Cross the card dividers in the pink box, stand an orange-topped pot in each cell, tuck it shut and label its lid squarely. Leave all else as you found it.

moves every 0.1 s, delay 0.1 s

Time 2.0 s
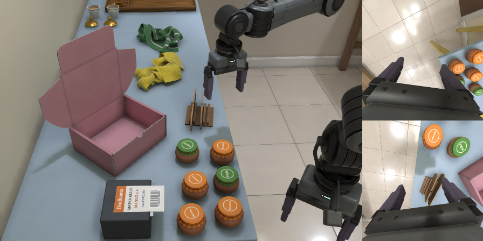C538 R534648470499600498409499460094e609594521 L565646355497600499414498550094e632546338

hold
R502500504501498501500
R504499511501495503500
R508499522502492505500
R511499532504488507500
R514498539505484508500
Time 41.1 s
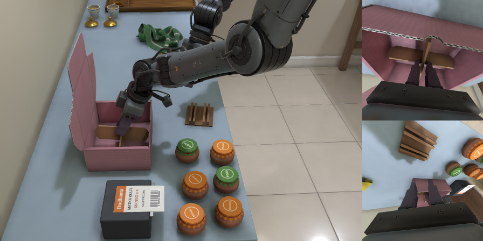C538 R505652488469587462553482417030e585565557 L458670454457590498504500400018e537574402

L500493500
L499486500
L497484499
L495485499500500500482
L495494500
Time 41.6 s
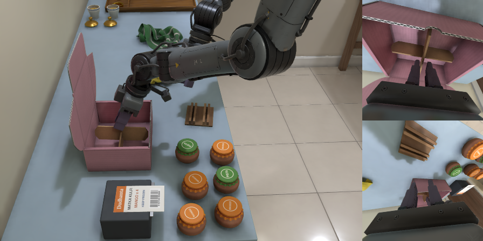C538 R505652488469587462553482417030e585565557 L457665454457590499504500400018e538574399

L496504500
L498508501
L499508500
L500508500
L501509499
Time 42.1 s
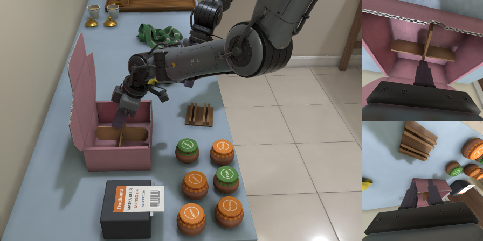C538 R505652488469587462553482417030e585565557 L456667454457590499504500400000e537574400

L501509500
L500508500
L501508500
L501508500
L502508499
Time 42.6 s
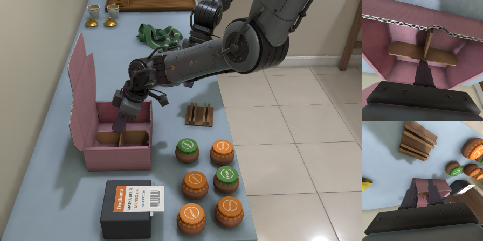C538 R505652488469587462553482417030e585565557 L455670455457590499504501400000e536573403

L502508497
hold
hold
L503502496
L504496496
L505485498
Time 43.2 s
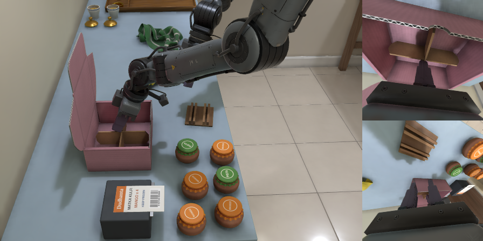C538 R505652488469587462553482417030e585565557 L456670454457590499504500400000e536573403

L503474501e507503482
L503472501e506502482
L504474500e505501485
L504480500
L502487499
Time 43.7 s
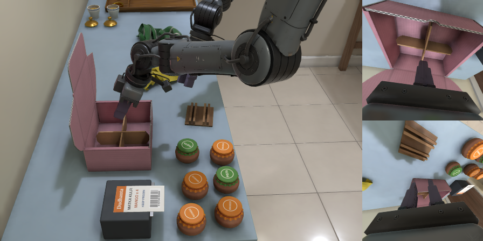C538 R505652488469587462553482417030e585565557 L458656454457590499503500400000e539575395

L501494500
hold
hold
hold
B500499499
B503491495
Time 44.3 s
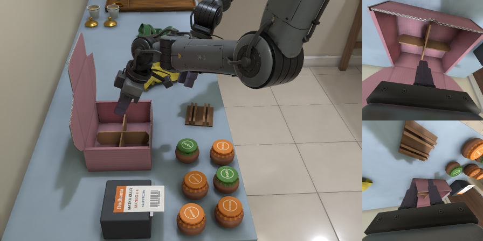C538 R505652488469587462553482417030e585565557 L459654454457590499504500400000e540575393

B509480488
B513473484
B511476486
B505488493
hold
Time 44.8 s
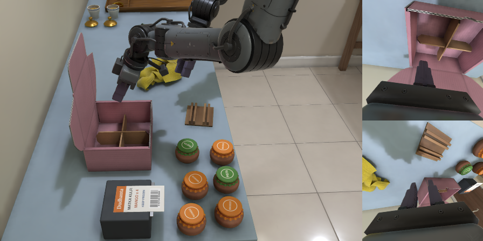C538 R503652503468587464549483415030e587565567 L455654471457590501499500400000e534575405

hold
hold
hold
hold
hold
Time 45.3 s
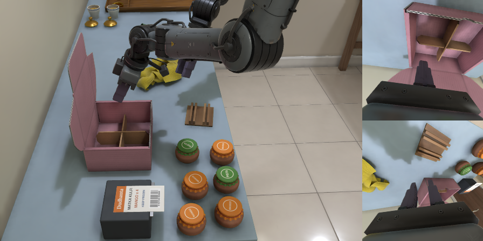C538 R503652502468587463549482415030e587565567 L456654470457590500499500400000e534575405

L506500494500498500540
L514500486500496500540
L523502476500493499540
L530502469500490499540
L536502463500488499540
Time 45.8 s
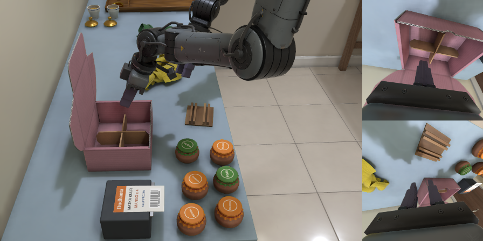C538 R503652502468587463549482415030e587565568 L463654462458591497508500400000e538576400

L539502461500488499540
L540502460500488499540
L539502460500487499540
L539502461500487499527e522492471
L539503461500487499500e521491472
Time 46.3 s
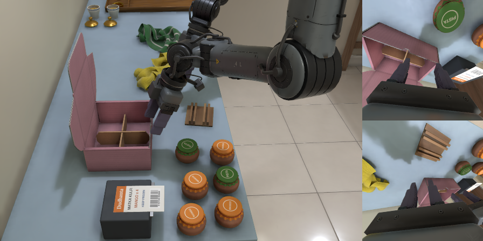C538 R503652502468587463549482415030e587565568 L485655440461592488531501405071e553574383

L539503460500487499500
L539502460500488499500
L539502460500488499500
L538504462500488499500
L530511468500490499500e520488486
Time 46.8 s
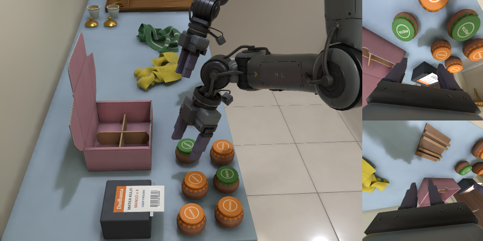C538 R503652502468587463549482415030e587565568 L507656418467592480553500415076e567567369

L520519476500493500500e513493494
L508521486500496500500
L502518495
L500510499
hold
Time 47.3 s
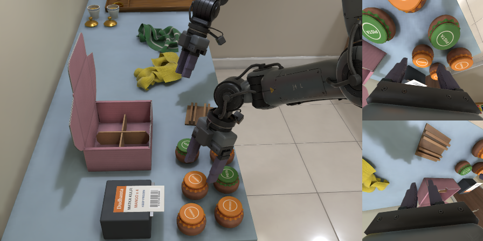C538 R503652502468587463549482415030e587565568 L514665409470593477561500420076e574564366

L500500500
hold
hold
L499505499
L498510498
L497512498
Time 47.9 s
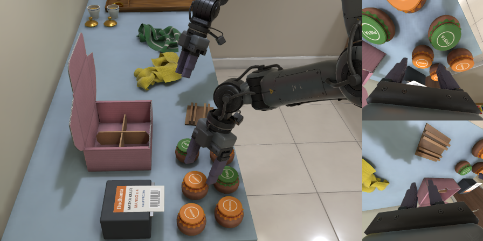C538 R503652502468587463549482415030e587565568 L514667409470593477561500420076e574565367

L496513498
L496511498
L497508498
hold
L500502499
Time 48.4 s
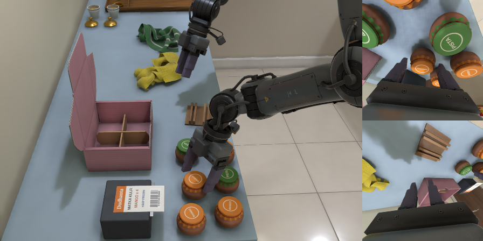C538 R503652502468587463549482415030e587565568 L512673408470593477560500420076e574566370

L500501500
L500500500500500500474
hold
hold
hold
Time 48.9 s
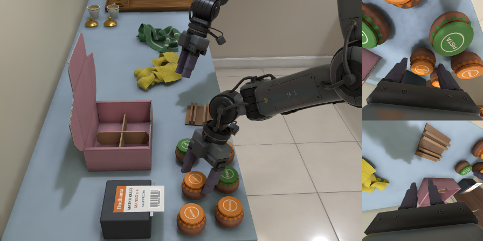C538 R503652502468587463549482415030e587565568 L512673408470593477560500420076e574566370

hold
hold
hold
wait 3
L500493500
L500483500
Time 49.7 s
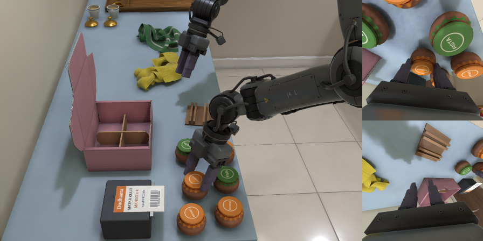C538 R503652502468587463549482415030e587565568 L512673408470593477560500420055e574566370

L500471500e499492485
L499461501e496491482
L495456505499502500500e491493484
L488458512500504500500e484498489
L475471522500508500500e477506501
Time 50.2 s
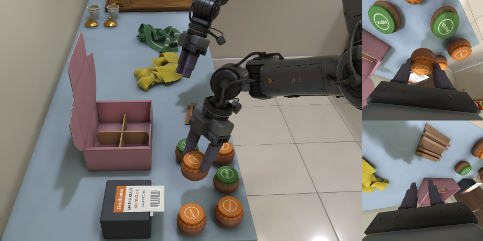C538 R503652502468587463549482415030e587565568 L511654410469593478559500419055e572562362

L465486530500511500500e473513513
L460494535500513501500
L460498536500514501500
L461499535500514500500
L461499535500513500500
